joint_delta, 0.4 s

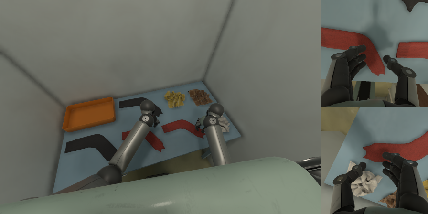R joints -3 6 7 103 32 -101 -88, 425 -357 877, 1 -1 -100, 64 77 0, 39, tips 0 -29 144, 23 27 146, 0 27 146, -23 27 146. L joints 15 -6 -35 82 26 -99 107, 492 2 886, -1 0 -100, 12 -99 -1, 41, tips 0 31 145, 23 -28 147, 0 -28 147, -23 -28 147. Torso joints 908. Base. Head -9 54. Camera 126 -13 1624, 57 -9 -81, -15 -99 0

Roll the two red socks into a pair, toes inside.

R500498500498500503500503t500498500i500502500m500502500r500502500 L504490495487502507504501t500500500i500500500m500500500r500500500
